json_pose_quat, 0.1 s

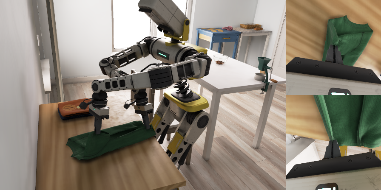R 247 106 52, -9 35 -93, 7 -93 -36, 2. L 519 126 110, 15 11 -98, 12 -99 -10, 3. Base. Camera 793 1041 710, -44 -80 -41, -88 47 3
{"right": {"position": [0.247, 0.106, 0.052], "rotation": [0.180, -0.982, -0.043, 0.036], "gripper": 0.002}, "left": {"position": [0.519, 0.126, 0.110], "rotation": [0.053, -0.994, -0.054, -0.077], "gripper": 0.003}, "base": [0.000, 0.000, 0.000]}

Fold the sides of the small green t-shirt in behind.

{"right": {"position": [0.248, 0.098, 0.048], "rotation": [0.201, -0.978, -0.043, 0.037], "gripper": 0.001}, "left": {"position": [0.519, 0.109, 0.102], "rotation": [0.071, -0.992, -0.062, -0.085], "gripper": 0.002}}
